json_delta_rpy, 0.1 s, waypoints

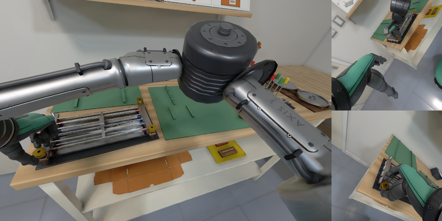R 482 146 876, 2 0 -100, 100 -9 2, 31, tips 15 23 125, 24 69 125, 6 70 126, -10 40 62, -21 39 56. L 304 387 1011, 0 1 -100, -86 50 1, 96, tips 15 12 123, 21 -106 124, 4 -106 125, -13 -107 122, -28 -104 102. Base. Head -22 25. Camera 202 -35 1187, 70 -35 -63, -37 -92 10

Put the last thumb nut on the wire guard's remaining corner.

{"right": {"position": {"x": -0.6, "y": -0.2, "z": -0.2}, "rotation": {"roll": 0.5, "pitch": 0.4, "yaw": -0.5}, "thumb": {"thumb_x": 0.1, "thumb_y": 0.2, "thumb_z": 0.0}, "index": {"index_x": 0.0, "index_y": 0.1, "index_z": 0.0}, "middle": {"middle_x": 0.0, "middle_y": 0.1, "middle_z": 0.0}, "ring": {"ring_x": 0.0, "ring_y": 0.0, "ring_z": 3.2}, "little": {"little_x": 0.6, "little_y": -0.5, "little_z": 1.6}}, "left": {"position": {"x": 0.1, "y": 0.3, "z": -0.2}, "rotation": {"roll": 0.2, "pitch": -0.3, "yaw": 0.0}}, "base": {"forward": 0.0, "left": 0.4, "turn_left": -0.1}, "head": {"pan": 0.1, "tilt": -0.1}}
